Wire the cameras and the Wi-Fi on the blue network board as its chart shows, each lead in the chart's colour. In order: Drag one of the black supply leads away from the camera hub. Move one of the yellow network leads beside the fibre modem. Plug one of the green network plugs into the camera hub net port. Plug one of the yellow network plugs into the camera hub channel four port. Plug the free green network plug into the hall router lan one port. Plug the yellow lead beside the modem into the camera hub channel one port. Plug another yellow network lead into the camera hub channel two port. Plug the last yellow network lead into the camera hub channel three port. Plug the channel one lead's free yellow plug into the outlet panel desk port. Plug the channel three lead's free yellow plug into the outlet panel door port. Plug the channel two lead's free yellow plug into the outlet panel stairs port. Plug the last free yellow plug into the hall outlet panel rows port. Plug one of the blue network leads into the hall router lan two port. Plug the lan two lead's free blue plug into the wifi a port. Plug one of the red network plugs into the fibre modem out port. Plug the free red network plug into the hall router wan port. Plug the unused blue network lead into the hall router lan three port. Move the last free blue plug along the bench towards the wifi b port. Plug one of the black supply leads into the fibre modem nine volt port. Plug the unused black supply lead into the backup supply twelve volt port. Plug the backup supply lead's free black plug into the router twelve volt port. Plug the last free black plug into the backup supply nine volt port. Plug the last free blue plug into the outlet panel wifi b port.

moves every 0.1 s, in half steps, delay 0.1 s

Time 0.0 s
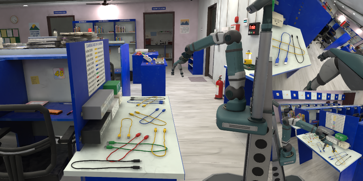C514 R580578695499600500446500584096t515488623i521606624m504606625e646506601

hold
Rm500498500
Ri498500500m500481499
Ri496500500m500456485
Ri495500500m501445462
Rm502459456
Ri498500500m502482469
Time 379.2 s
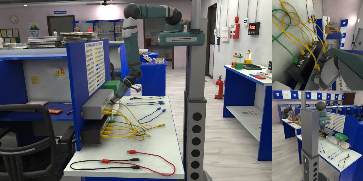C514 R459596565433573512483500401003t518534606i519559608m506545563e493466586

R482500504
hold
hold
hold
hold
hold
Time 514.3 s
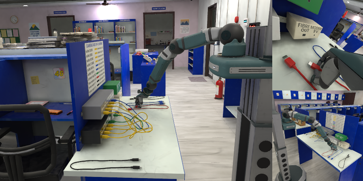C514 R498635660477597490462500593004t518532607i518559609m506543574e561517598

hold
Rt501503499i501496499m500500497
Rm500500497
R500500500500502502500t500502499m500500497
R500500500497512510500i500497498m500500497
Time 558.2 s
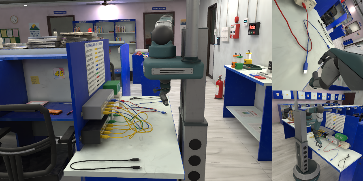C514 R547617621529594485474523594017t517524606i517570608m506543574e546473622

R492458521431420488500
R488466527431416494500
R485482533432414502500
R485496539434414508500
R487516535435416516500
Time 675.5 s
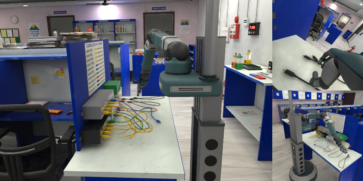C514 R495623703478597499499501600018t517524607i517570608m506544574e528505621

R456512533502490496500
R477506518
Ri499500500
hold
hold
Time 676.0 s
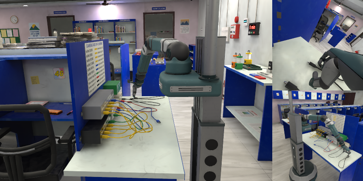C514 R490625708479598499495500600018t517524606i517570608m506544574e525512621

R500500500500500500500
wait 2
R495502510t500502500i501498499
R490508523t500507498i501493497m500500498
R488516531t500503499i501497499m499500500
R488524529t501507498i501493498m500500498
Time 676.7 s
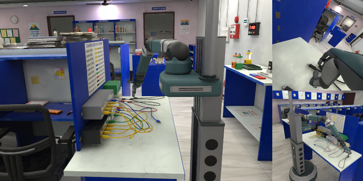C514 R488627712479598499495500600011t517529605i518566606m506544573e525517621

R493532519t500499501i500500501m500500501
R496534506t500504499i500495499m500500498
R500530502t499497502i499503502m500500502
R500524500t500497501
hold
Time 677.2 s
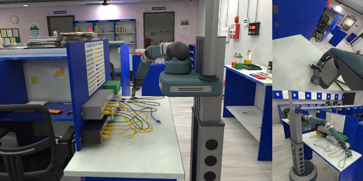C514 R487634714479598498495500600010t517529606i517565607m506543574e525528621

hold
R500500500
hold
Rt500505500i500495500
hold
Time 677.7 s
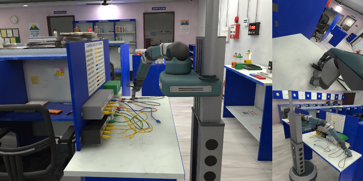C514 R487635714479598499495500600011t517528606i517566608m506543574e525529621

Ri501495500
Ri501495500
Rt500501500i501495500
Rt500501500i500495500
Rt500503500i500495500
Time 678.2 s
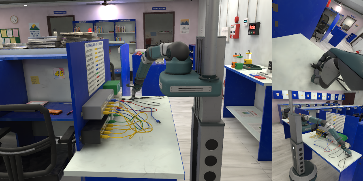C514 R487635714479598499495500600003t517533606i519558608m506543574e525529621

Rt500500499i500499499m500500499
Rt500500499i500499498m500500497
hold
Rt501503499i501497499m500500497
Rm500500497
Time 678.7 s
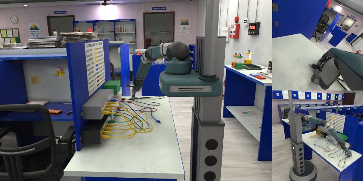C514 R487635714479598499495500600003t517533606i518557607m506544571e525529621

Rm500500497
R500500500500506506500i500497499
R500500498501516514500
R502502498504530526500
R502502498505540538500
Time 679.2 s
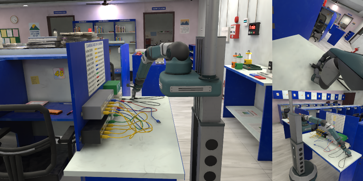C514 R487635714470595503506499600002t518534606i518557608m506544568e525527621

R502504498507544546500
R502508496509540545500
R502510496507530538500
R500512494504520528500
R500514494501512516500
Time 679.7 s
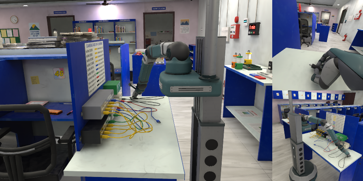C514 R486633715443579522535499594002t518534606i518557608m506544568e526527622

hold
hold
hold
R500502502500500500500
hold
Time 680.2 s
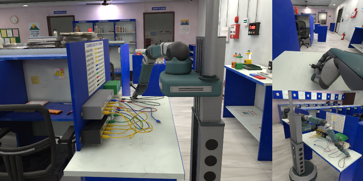C514 R487633716442578524537498593002t518534606i518557608m506544568e526527622

R496502500
hold
hold
hold
hold
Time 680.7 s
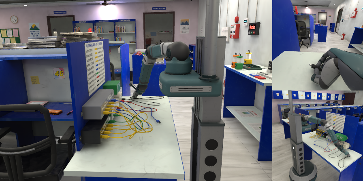C514 R487633716442578524537499593002t518534606i518557608m506544568e526527622

R500500500
Rt499501499
hold
hold
Rt500501500i501498499
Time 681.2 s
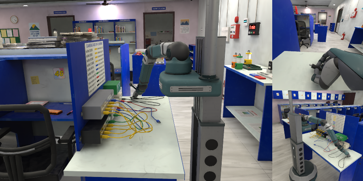C514 R487633716442578524537499593002t517534606i518557608m506544568e526526622

Rt501500500i500499500
Rt501498500i500502500
Rt500496501i499504500
hold
Rt500499500
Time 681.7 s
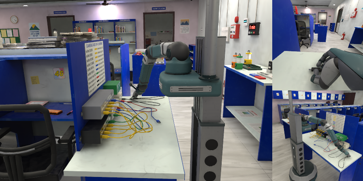C514 R487633716442578524537499593006t518531607i518560608m506544568e526526622

Rt500501499
hold
hold
Rt500505500i501494499m500500506
hold
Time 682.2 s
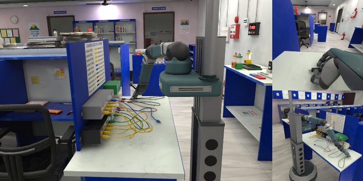C514 R487633716442578524537499593005t518532606i518560608m506543569e526526622

hold
Rt500499499i500499499
Rt501503497i501496497m500500499
Rt501507496i501493496m500500497
R498502498t501508496i501492496
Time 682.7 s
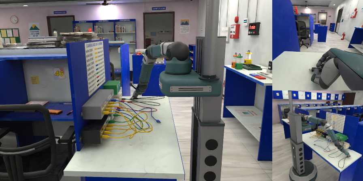C514 R487632716442578524537498593001t518534605i519557607m506543572e526526622

R495502492498500502500m500500497
R493498488496500502500t500504499i501496499m500500497
R493480490i500499501m500500497
R494466494498500502500t500502500i500498500m500500497
R496466496t500503499i500496499m500500497
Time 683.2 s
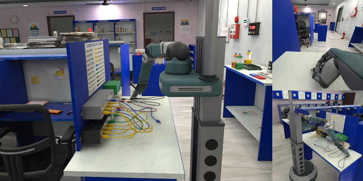C514 R486629714441578523537500593000t518539604i519551606m506544568e525521622

R496476498498500500500t500502502i500500502m500500507
hold
Rt500503502
R500500498t499500500
Rt500501499i500497499m500500498
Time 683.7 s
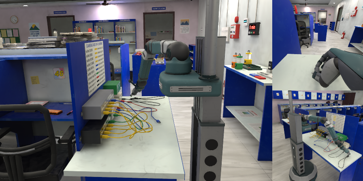C514 R485626714441578522537501593000t518540607i519552608m506543574e525518621

Rt500502498m500500497
Rm500500497
Rt500502499m500500497
R502492504502500500500m500500497
R505484508
R504484506502500500500
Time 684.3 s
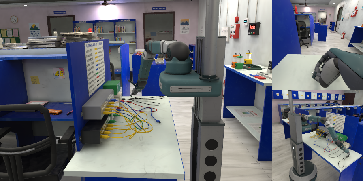C514 R485625714441578523537501593000t517540606i519551608m507543570e525518621

Rm500500499
hold
hold
R502492500500498498500t500501500i500499499
R502484498500496494500t500494501i499507500m500500502
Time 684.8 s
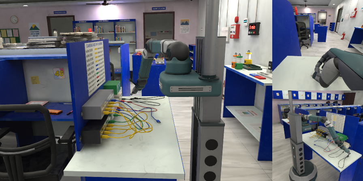C514 R486623715442578523537500593000t517540606i519551608m507544568e526516621

R503484492497486480500t499487501i498516500m500500505
R505490486493474466500t500487499i498518500
R506502479492460452500t500489500
R510514475490450445500m499500502
R508516479490454453500t500497500
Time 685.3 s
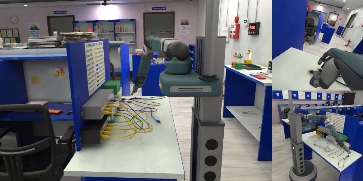C514 R489623710466594506510497599017t517525607i517570608m506543573e526511621

R505512486494468468500
R501506492497484484500
R502502496
hold
hold
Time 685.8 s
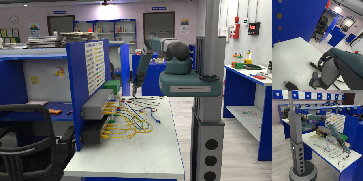C514 R490625708479598499495500600018t517524606i517570608m506543574e525511621

hold
R495504510500504502500t500505500i500495500
R492510523498506506500
R490518531498508506500
R492526529501508508500t500499500i500499499
R495532518t500502499i501496498m500500498
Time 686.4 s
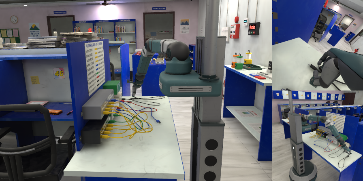C514 R488627712476597499499501600012t517528606i517566608m506543574e525519622

R498534506t500498500i500498499m501500500
R500530502t500502499i501495499m500500499
R500524500t500500501i500500501m500500501
Rt500504499i500497499m500500499
Rt500500501i499502501m500500501
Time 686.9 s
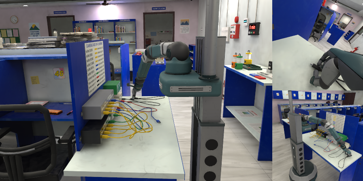C514 R488635714474597500501500600009t517529606i518563607m506543573e525527621

R502500500500502500500
hold
R500500500500500500500i500501500
Ri500501500
Rt500503500i500497500
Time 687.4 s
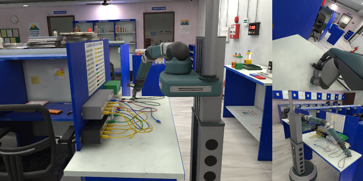C514 R488635714474597500501500600010t517529607i518565608m506543574e525527621

Rt500505500i500495500
hold
Ri501495500
Ri501495500
Rt500501500i500497500
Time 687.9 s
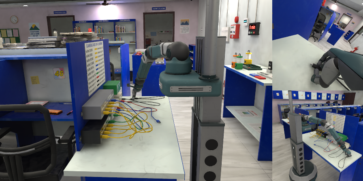C514 R488635714474597500501500600003t517534607i518560608m506543574e525527621

Rt501499499i500499499m500500499
Rm500500498
Rt501502499i501497499m500500497
Rt500503499m500500497
Rm500500497
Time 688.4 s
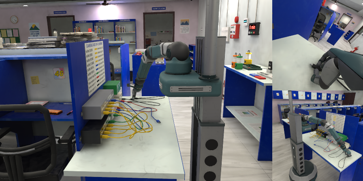C514 R488635714474597500501500600003t518533606i519558608m506543572e525527621

R500500500501510508500i500498499
R500502500501520518500m500501498
R502502498507534534500
R502504498510546549500
R502504496512542549500
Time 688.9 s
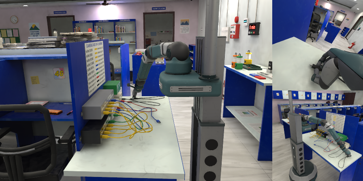C514 R487634714459591509519499598002t518534606i519558608m506544568e526526622

R502508496509530539500
R500510496506518524500
hold
R498514494
hold
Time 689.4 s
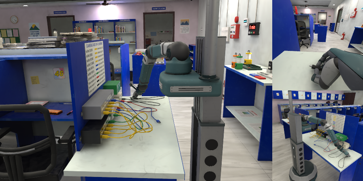C514 R487633715442578524537499593002t518534606i519558608m506544568e526526622

R500500500500500500500
hold
hold
hold
hold
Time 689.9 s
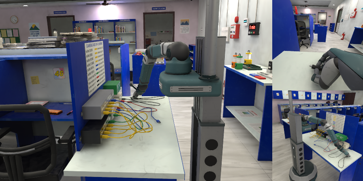C514 R487633715442578524537498593002t518534606i519558608m506544568e526526622

R498502500
hold
Rt500501500
Rt500501500i500499500
Rt500498500i500502500
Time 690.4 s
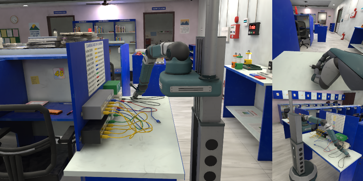C514 R487633715442578525537498593002t517534606i519558608m506544568e526526622

Rt500496500i500504500
hold
Rt500499500
Rt500501500
hold
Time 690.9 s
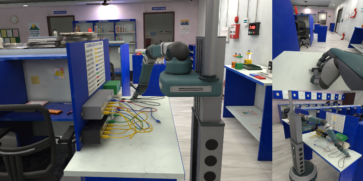C514 R487633715442578524537498593008t517530606i518562608m506544568e526526622

hold
hold
Rt500505500i500494499m500499506
hold
R498502500
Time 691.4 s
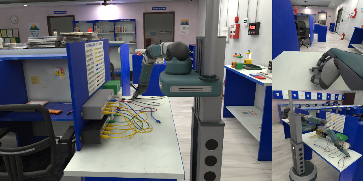C514 R487633715442578525537498593003t517533606i518559608m506543571e526526622

Rt500499499i500499499
Rt501502497i501496497m500501500
Rt501506496i501493496m500500498
R496502498t501509496i502492496m500500497
R496500494498500502500m500500497
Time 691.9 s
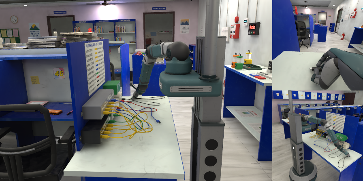C514 R487633715442578525537498593002t518534606i518558607m506543572e526526622

R495492490496502502500t501509496i502491496m500500497
R495476492m500500497
R496462496t501507497i500494498m500500497
R498464496498500500500t500505497i499496498m500500497
R498474498t501505497m500500497
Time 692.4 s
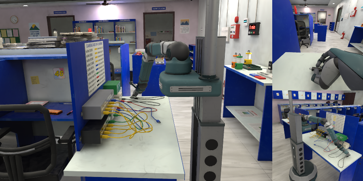C514 R486628714441577524538500593001t518534607i519556608m506543566e526519622

Rm500501498
R498496500t500503499i500497499m500501498
Rt500498502i500501502m500501501
Rt499501503i500498502m500500511
Rt500502502
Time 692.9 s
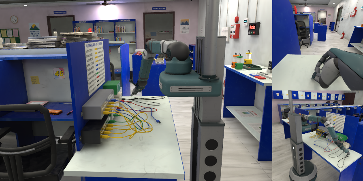C514 R486625714441578523538501593000t518538605i519553607m506544564e526517622

Rt500504501
R500496502t500500499i500499499
R502490504502500500500t500502498i501497498m500500499
R504488506m500500497
hold
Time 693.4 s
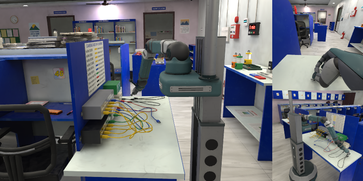C514 R486624714441578523538500593000t518539606i520551608m506544574e526516622

Ri500498499m500500497
Rm500500497
Rm500500497
R500496498t500501499i500499499m500500499
R500488498500498498500t500495500i499507500m500500502
R504484498499494490500t499488501i498515500m500499504
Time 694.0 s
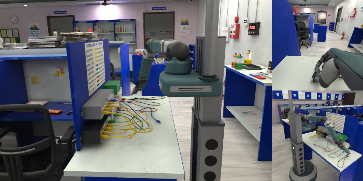C514 R487623714442578524538500593000t518539606i519551608m506544569e526516622

R512486493496484478500t499486501i497518500m500499504
R519494487493474464500i498513500m500500502
R525508482491464455500t500494500m500501502
R523516482489460455500
R519516487489468463500
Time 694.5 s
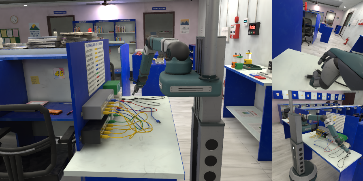C514 R492623711461592509517497598017t517524607i517570608m507544574e527510621

R511510491492478477500
R506504496
hold
hold
R500500500
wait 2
R488504503502492494500t500501500i500499500
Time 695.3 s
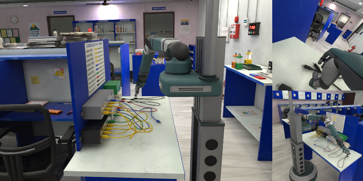C514 R494625709474597501504500600018t517524607i517570608m506544574e528511622

R479510508501482488500t500504499i501496499m500500499
R473518510501478486500t500501500i500499500m500499500
R473526510501480486500t500505499i500496499m500500498
R482532505501486492500t500500499i500499500m499500500
R494534500t500503499i501495499m500500498
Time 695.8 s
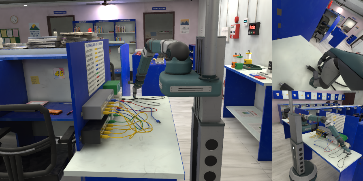C514 R489629711484599498489500599013t517527606i517567607m506544573e525520621

R500530500t500499500i500499500m500500501
R500522500500500500500t500503500i500496499m500500499
Rt500499501i499502501m500500502
R500504498
hold
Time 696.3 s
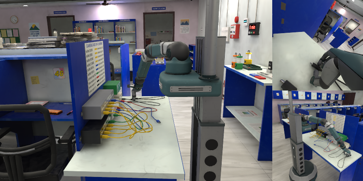C514 R489635711485599498488500599011t517528606i518565607m506543573e525525621

hold
hold
Rt500502500i500498500
Rt501505500i501495500
hold
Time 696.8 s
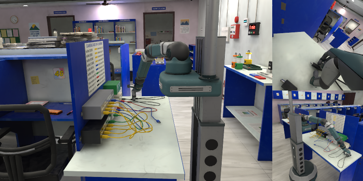C514 R489635711485599498488500599011t517528606i517566608m506543574e525524621

Ri500495500
Ri500495500
Rt500501500i501495500
Rt500502500i501495500
Rt500501500i500499500
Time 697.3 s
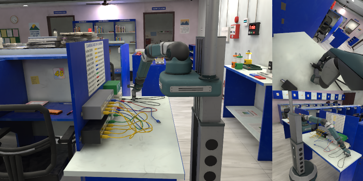C514 R489635711485599498488500599003t518533606i519558608m506543574e525524621

Rt500501499i500499499m500500499
Rm500500497
Rt500502499i500497499
Rm500500497
Rm500500497
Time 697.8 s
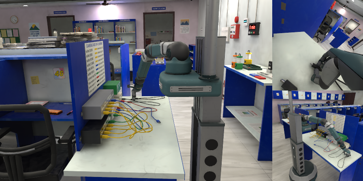C514 R489635711485599498488500599002t518533606i518558608m506544572e525525621

R500500500500506504500m500500497
R500500500499516512500
R502502500500530524500
R502502500503542538500
R502504496508550548500
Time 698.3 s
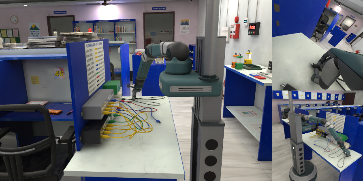C514 R489635711473596502503499600002t518534606i518558608m506544569e525523622

R502506496510550553500
R502510496508540548500
R500512494507528536500
R500514494501516520500
hold
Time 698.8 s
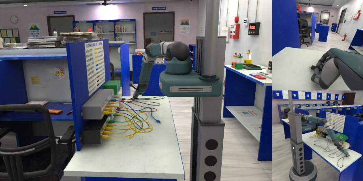C514 R488633712443579524536498593002t518534606i518557608m506544568e526524622

hold
R495518492498500502500
hold
hold
R500502502500500500500
